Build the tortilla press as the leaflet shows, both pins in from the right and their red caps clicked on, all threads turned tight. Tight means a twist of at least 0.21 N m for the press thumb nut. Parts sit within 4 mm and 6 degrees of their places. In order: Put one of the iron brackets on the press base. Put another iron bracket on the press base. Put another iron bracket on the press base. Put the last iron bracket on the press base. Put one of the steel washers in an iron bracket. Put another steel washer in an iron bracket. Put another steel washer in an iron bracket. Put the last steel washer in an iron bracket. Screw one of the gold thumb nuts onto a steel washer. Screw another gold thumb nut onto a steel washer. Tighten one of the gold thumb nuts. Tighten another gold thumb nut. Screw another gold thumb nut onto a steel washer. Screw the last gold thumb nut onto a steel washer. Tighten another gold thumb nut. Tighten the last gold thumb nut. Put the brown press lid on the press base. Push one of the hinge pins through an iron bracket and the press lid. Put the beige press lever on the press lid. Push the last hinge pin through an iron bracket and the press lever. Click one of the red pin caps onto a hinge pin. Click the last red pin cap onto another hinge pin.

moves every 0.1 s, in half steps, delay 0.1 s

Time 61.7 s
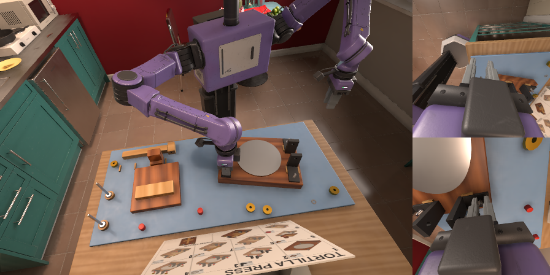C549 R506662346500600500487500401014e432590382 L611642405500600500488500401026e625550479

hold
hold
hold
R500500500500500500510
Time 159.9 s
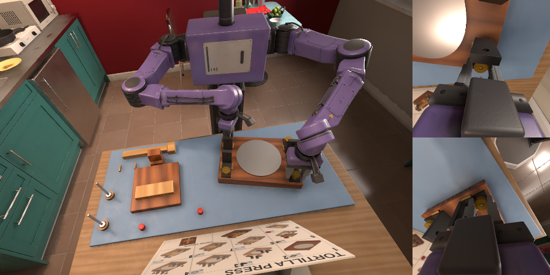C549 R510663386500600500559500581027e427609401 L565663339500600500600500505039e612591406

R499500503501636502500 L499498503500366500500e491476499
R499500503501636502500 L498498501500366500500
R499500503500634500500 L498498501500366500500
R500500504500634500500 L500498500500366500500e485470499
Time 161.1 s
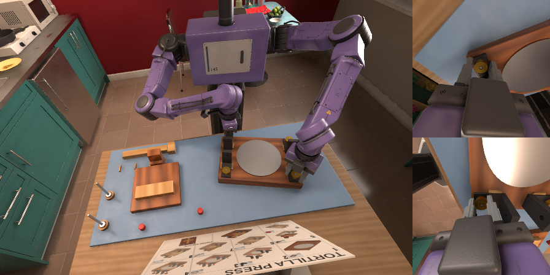C549 R510663386500600500489500401027e432631406 L565662339500600500411500545039e601573406

R501500502500634500500 L500500500500366500500
R501500502500634500500 L500498500500366500500e465470503
R501500502500626500500 L501498502500366500500
R501500502500586500500 L499500503500366500500
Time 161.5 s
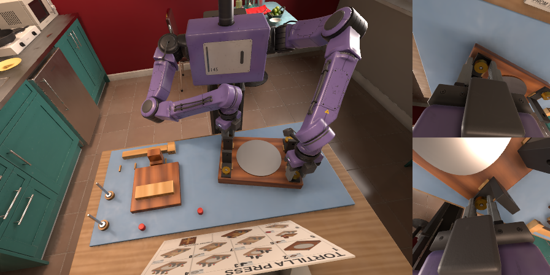C549 R510663386500600500423500436027e434636408 L565662338500600500404500471039e596569407

R501500502500540500500 L499500503500374500500
L498500501500416500500e475486501
L500498500498462501461
hold
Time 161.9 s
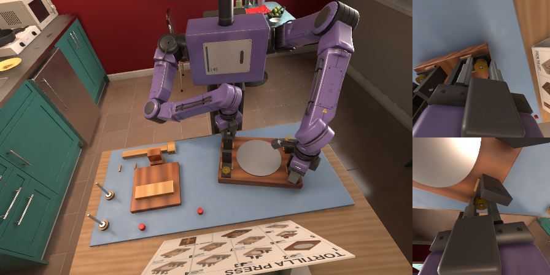C549 R510663386500600500409500459027e436639409 L565662339500600500446500416030e589565407

L501500502500500500500
hold
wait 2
R500500500500500500511 L500500500500548500500
R500500500500492500500 L500500500500596500500
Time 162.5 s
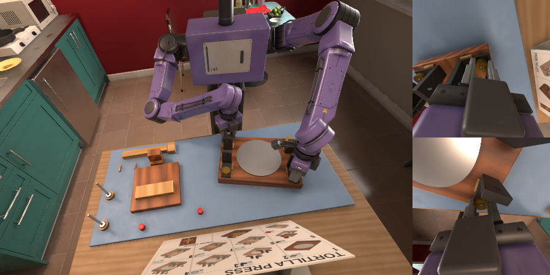C549 R510663386500600500409500459028e436639409 L565662339500600499445500416027e589565407

R500500500500452500500 L500500500500628500500e544528498
R500500500500406500500 L500500500500634500500
R500500500500376500500 L500500500500634500500
R500498500502368499500 L500500500500634500500e540532498
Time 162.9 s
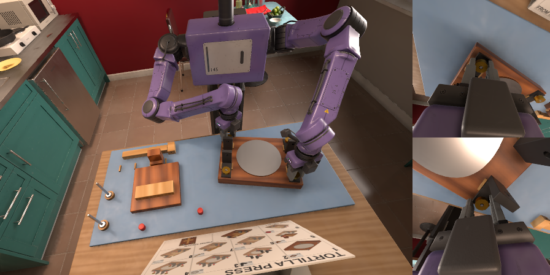C549 R510663386500600500439500421038e434636408 L565663339500600499400500492027e597570407

R500498500502366499500 L500500500500634500500
R500500500501366497500 L500500500500634500500
R498500501499366498500 L500500500500634500500e530534499
R498500501499366498500 L500500500500634500500
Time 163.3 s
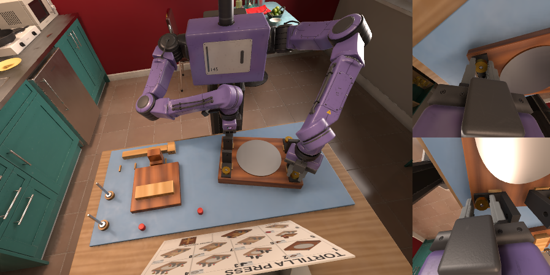C549 R510663386500600500522500402038e431628405 L565663339499600500430500572027e604576406

R500498500500366500500e490466491 L500500500500634500500e525536499
R500500500500366500500 L500500500500634500500
R501500502502366499500 L500500500500634500500e519534499
R500500500501366497500 L501500502500634500500
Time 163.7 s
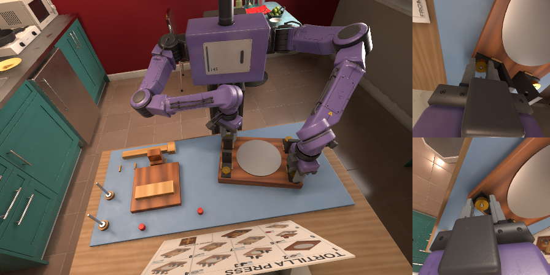C549 R510663386500600500589501454038e429621403 L565663339499600500510500600027e608582406

R500498500501368497500 L501500502500634500500
R500498500499368498500 L501500502500634500500e515532499
R501498502499366498500 L501500502500634500500
R501500502499366498500 L501500502500634500500
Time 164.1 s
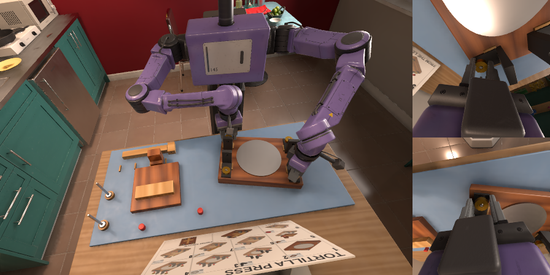C549 R510663386500600501592500538038e428613402 L565663339500600501583500556027e611588406

R498500501500366500500e497466497 L501500502500634500500e509528501
R498498501500366500500 L501500502500634500500
R500498500500366500500 L501500502500634500500
R501498502501366497500 L501500502500634500500e506528500
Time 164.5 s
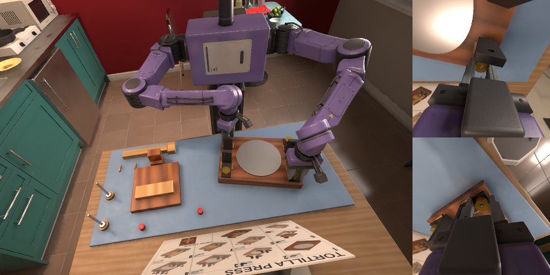C549 R510663386500600500530500595038e428606401 L565663339500600500596500473027e612593406

R501500502501366497500 L501500502500634500500
R501498502501366497500 L501500502500626500500
R501498502500366500500e504472499 L501500502500586500500
R501498502500374500500 L501500502500540500500e502514499
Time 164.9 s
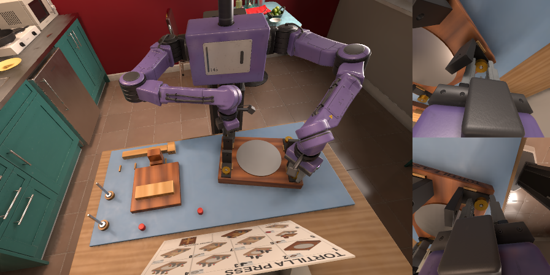C549 R510663386500600501446499584038e428600401 L565663339500600500550500413027e613597406

R500500500500416500500 L501500502500510500500
R500500500500460500462
hold
hold
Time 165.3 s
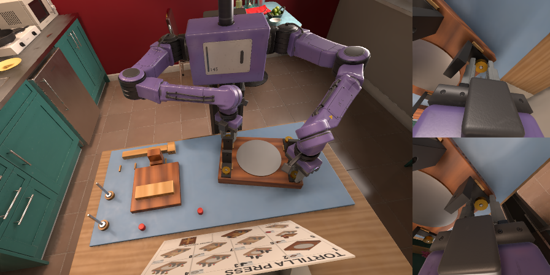C549 R510663386500600501418499558038e428598401 L565663339500600500546500411027e613598406

hold
hold
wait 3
L501500502500498500511
hold
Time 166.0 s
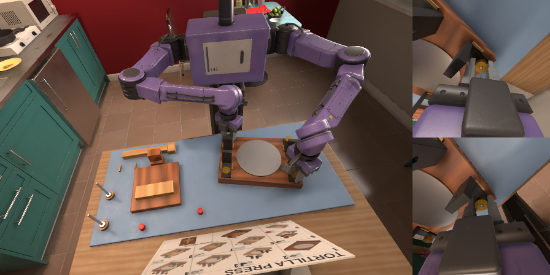C549 R510663386500600501418499558029e428598401 L565663339500600500546500411027e613598406

hold
hold
L498498501500474500500
L500498500500428500500
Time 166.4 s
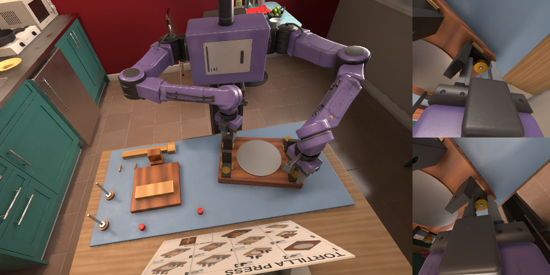C549 R510663386500600501419499558029e428598401 L565663339500600500546500411038e613598406

L500498500500388500500
L500498500500370500500e496476501
L499498503500366500500
L499500503500366500500
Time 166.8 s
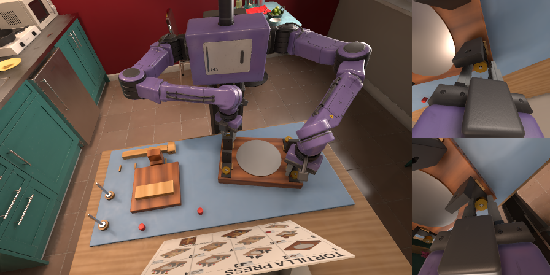C549 R510663386500600501419499558029e428598401 L565663339500600501593500463038e612593406

R499500503500528500500 L498500501500366500500e491474499
R499500503500574500500 L498498501500366500500
R499500503500616500500 L500498500500366500500e491476499
R499500503500634500500 L501498502499366498500
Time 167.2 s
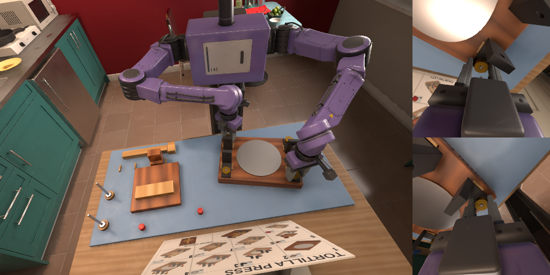C549 R510663386500600501431499572029e428599401 L565663339500600501593500537038e611589406

R499500503500638500500 L499500503500366500500
R499500503501638502500e499538503 L498498501500368500500e485472499
R499500503501638502500 L498498501500366500500
R499500503501638502500 L500498500500366500500e483472500
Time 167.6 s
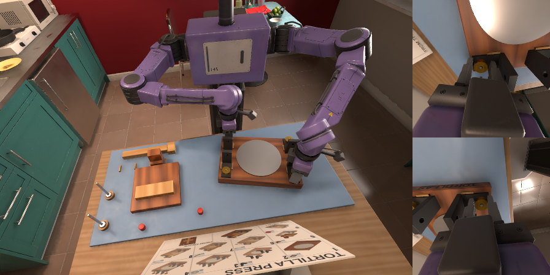C549 R510663386500600501521500598029e427607401 L565663339499600500521500598038e608582406

R501500502500638500500 L500498500500366500500
R499500503500638500500 L499498503500366500500e478472498
R499500503500638500500 L499498503500366500500
R499500503501638502500 L499500503500366500500
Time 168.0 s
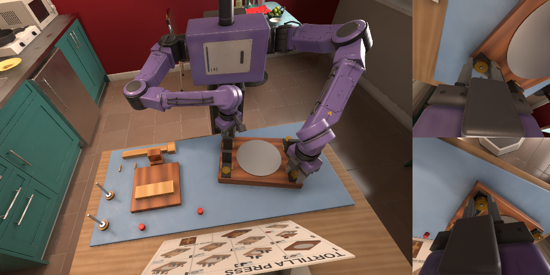C549 R510663386500600501584500555029e428612402 L565663339499600500447500585038e605578406

R499500503501622502500e507540506 L500498500500368500500e470470501
R499500503501592502500 L498498501500368500500
R499500503500566500500 L498498501501366502500
R499500503500552500500 L498498501500366500500e464472501
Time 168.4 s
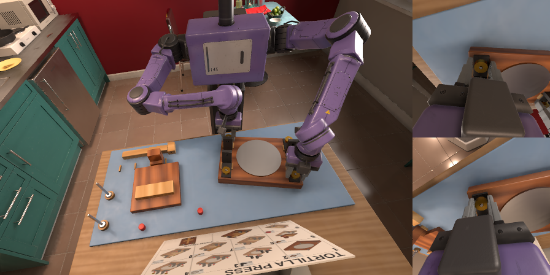C549 R510663386500600500598500480029e428619403 L565663339500600500401500515038e599572407

R499500503500550500500 L501498502500366500500
R499500503500550500500 L501500502500366500500
R499500503500550500500 L500498500500392500500
R499500503500550500500 L498498501500440500500
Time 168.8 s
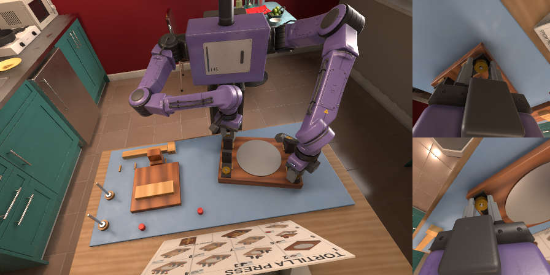C549 R510663386500600500584500445029e429622404 L565663339500600500433500426038e590565407

R499500503501550502500
R499500503501550502500 L501500502
R501500502500494500500 L500498500500500500500
hold
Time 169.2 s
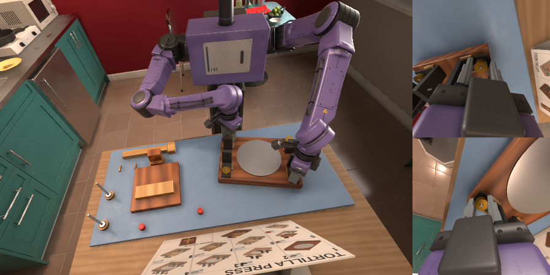C549 R510663386500600500566500425029e430624404 L565663339500600500446500416038e589565407

L498498501
hold
hold
hold
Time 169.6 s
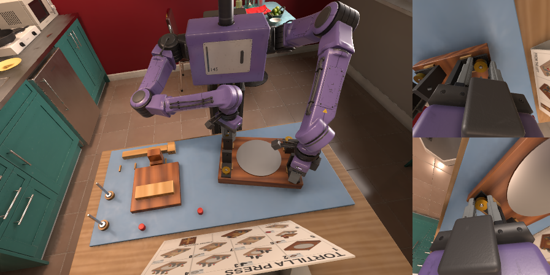C549 R510663386500600500573500432028e429623404 L565663339500600500446500416038e589565407

hold
L501500502
hold
hold
hold
L498500501500500500462
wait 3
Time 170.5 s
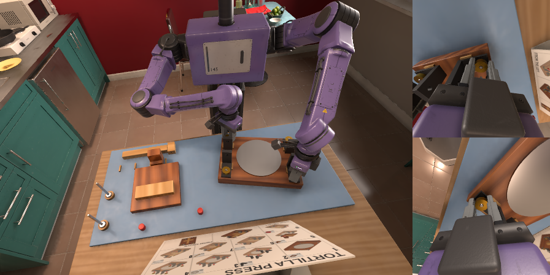C549 R510663386500600500573500432028e429623404 L565663339500600500446500416029e589565407

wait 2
L500500500500544500500
L500500500500588500500
L500500500500616500500e540524498
L500500500500620500500
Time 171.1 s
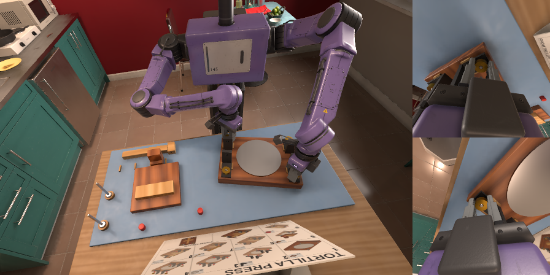C549 R510663386500600500573500432028e429623404 L565663339500600500415500448029e593567407

L500500500500620500500
L500500500500622500500e537530496
L498500501500622500500
L498500501500620500500
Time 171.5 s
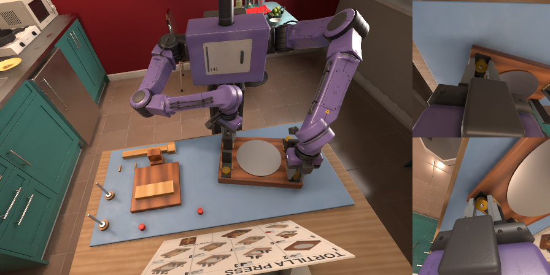C549 R510663386500600500573500432028e429623404 L565663339500600500403500524029e600572406

L498500501500620500500e527530498
L498500501500616500500
L498500501500592500500
L498500501500564500500
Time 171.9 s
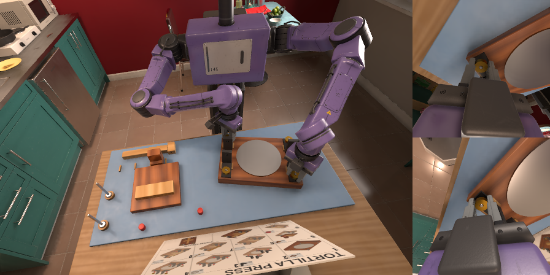C549 R510663386500600500573500432028e429623404 L565663339500600500443500582029e604577406

L498500501500546500500
L498500501500540500500e510516498
L498500501500540500500
L498500501500544500500
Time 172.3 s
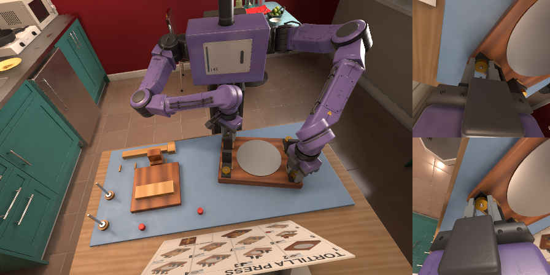C549 R510663386500600500573500432028e429623404 L565663339500600500466500594029e605579406

L498500501500568500500
L498500501500592500500
L498500501500590500500e513524499
L498500501500574500500
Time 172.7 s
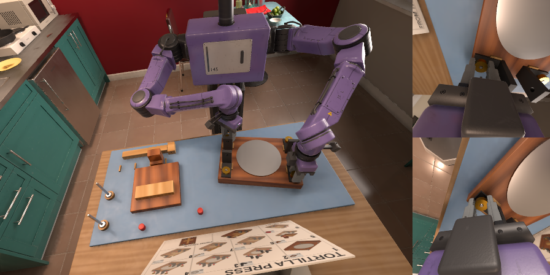C549 R510663386500600500573500432028e429623404 L565663339500600500512500599029e607581406

L498500501500558500500
L498500501500554500500
L498500501500552500500
L498500501500554500500
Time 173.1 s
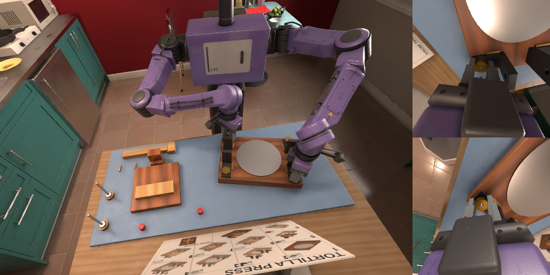C549 R510663386500600500573500432028e429623404 L565663339500600500553500585029e609585406

L498500501500554500500
L498500501500552500500e506514500
L498500501500540500500
R500500500500500500500 L500500500500484500500
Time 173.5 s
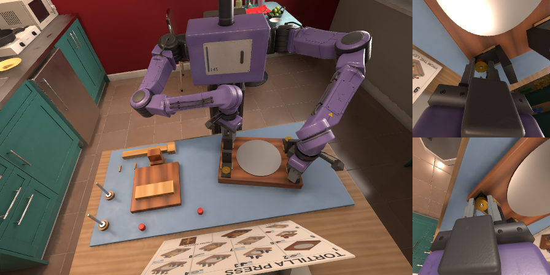C549 R510663386500600500573500432028e429623404 L565663339500600500575500566029e610586406

hold
hold
hold
hold
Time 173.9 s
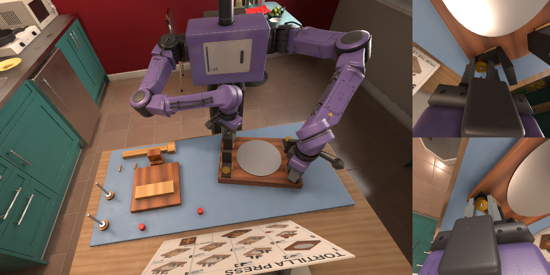C549 R510663386500600500574500432028e429623404 L565663339500600500568500573028e610586406

R500500500500514500500 L500500500500512500500
R500500500500526500500 L500500500500524500500
R500500500500524500500 L500500500500524500500
hold
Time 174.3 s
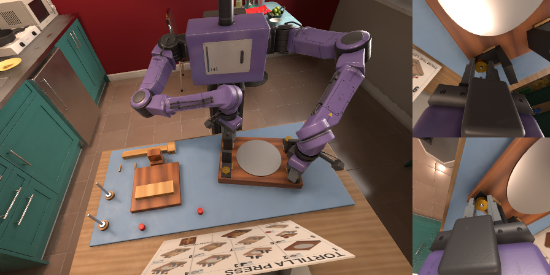C549 R510663386500600500567500426027e430624404 L565663339500600500574500567028e610586406

hold
hold
R500500500500504500511 L500500500500504500510
hold
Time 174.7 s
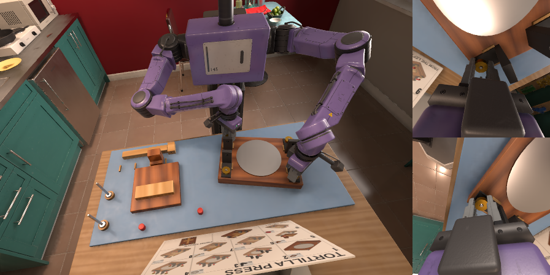C549 R510663386500600500566500425028e430624404 L565663339500600500575500566028e610586406

hold
hold
R500500500500502500500
hold
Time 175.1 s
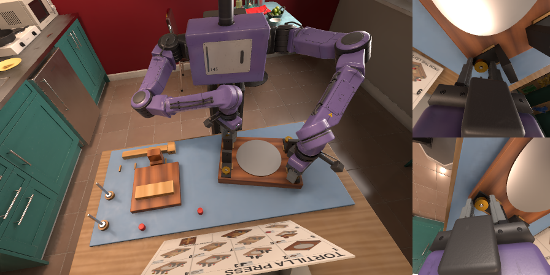C549 R510663386500600500565500424038e430624404 L565663339500600500576500565038e610587406

hold
R500470500 L500468500
R498438501500500500528 L500434500
R501412502 L500404500
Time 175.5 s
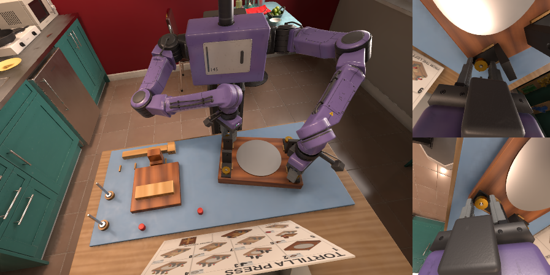C549 R510660385500600500565500424038e430623404 L565660338500600500576500565038e610586406

R498408501500496500500 L505400507e504460516
R486426491500472500500 L529406530e533464535
R467452476500444500500 L555426554
R446478459500422500500 L565464563
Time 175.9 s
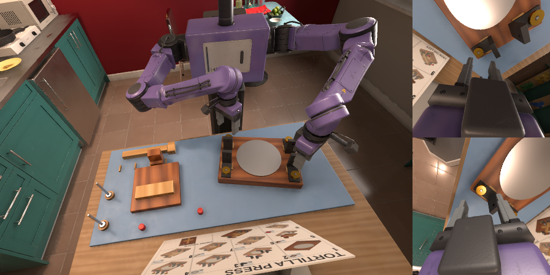C549 R508644384500600500576500435066e428611401 L569640343500600500576501565038e616577413

R425492443500410500500 L556498556
R407504431500406500500 L532520533
R397510422500404500500 L513524512
R391514417500404500500 L501518502
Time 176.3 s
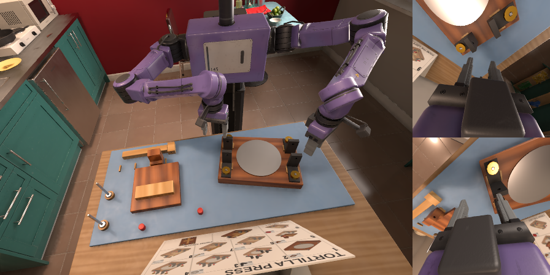C549 R492644372500600500599500489066e416604406 L577641350500600500576501565038e624577420

R391514417500404500500e451480529
R391516417498404501500e461486526
R392516419498404501500
R391518417498404501500
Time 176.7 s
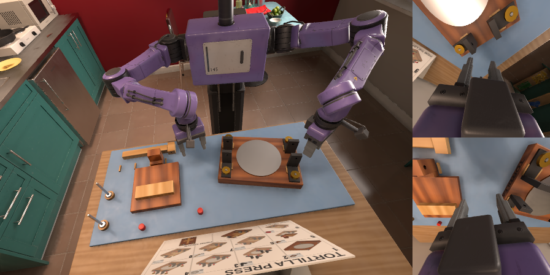C549 R471647356500600500587500549066e408601411 L577642350500600500576500565038e624577419

R392522419500404500500
R395524420500404500500
R400524423498404501500
R409526430498404501500
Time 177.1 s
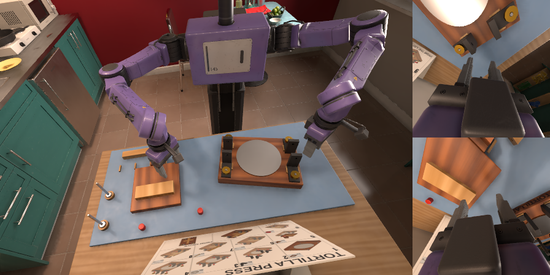C549 R454651343501600501549499587066e407598413 L577642350500600500576500565038e624577419

R421526440498406501500
R446526459498422501500e512508491
R469524475498442501500
R488524490498466501500
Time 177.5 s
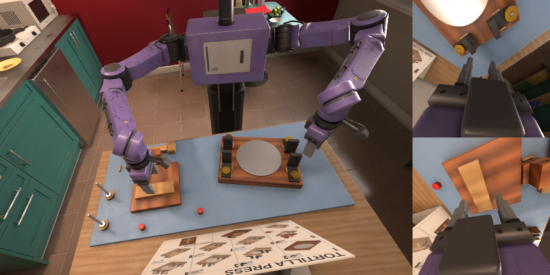C549 R440655333500600500496500600066e409598411 L577642350500600500576500565038e624577419

R497520497
hold
hold
R502500499
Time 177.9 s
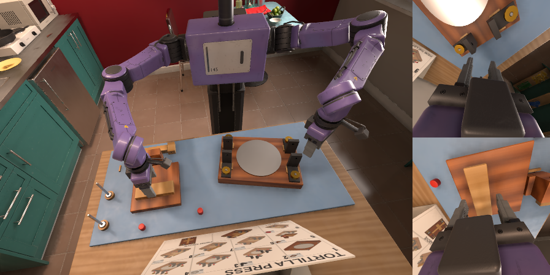C549 R439659332500600500485500599066e409600411 L577642350500600500576500565038e623577419

hold
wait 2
R500516500
R500534500502502499500
R500548500
